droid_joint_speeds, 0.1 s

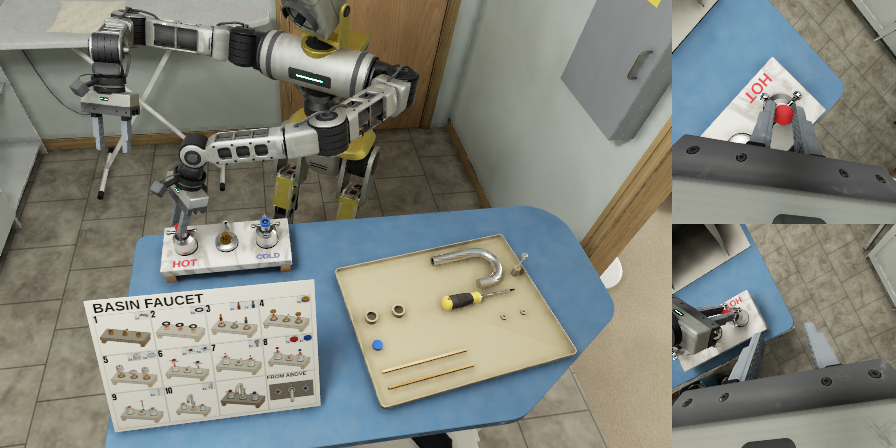R joints 110 68 -88 102 -88 82 21, 498 -319 297, 47 12 -88, 25 -97 0, 50. L joints 97 -12 -101 54 -90 65 39, 544 -151 149, 33 -20 -92, -49 -87 2, 23. Torso joints 432. Base. Camera 1108 427 1040, -61 -20 -76, -36 93 5

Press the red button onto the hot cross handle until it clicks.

[0.00, 0.00, 0.00, 0.00, 0.00, 0.00, 0.00, 0.54, -0.01, -0.01, 0.00, -0.02, -0.01, -0.03, 0.00, 0.68, 0.001, 0.000, 0.000, 0.00]
